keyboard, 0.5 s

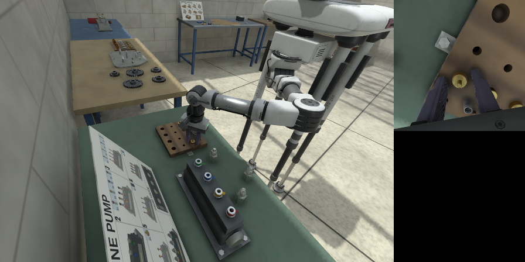R 27 560 608, 0 100 0, -94 0 34, 33. Base. Camera 596, 5 64 77, 100 -8 0

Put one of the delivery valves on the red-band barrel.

> r2 x22
